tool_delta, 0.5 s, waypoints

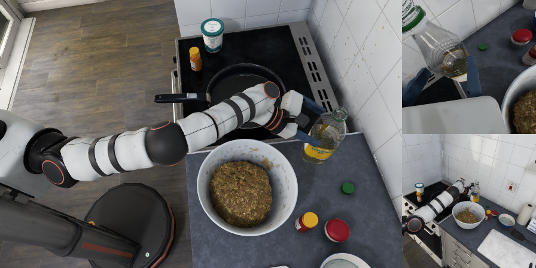R 249 694 327, 84 47 -28, -31 -1 -95, 96. Camera 860, -8 88 46, 100 9 0

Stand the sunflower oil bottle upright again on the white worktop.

R514504432499500501500
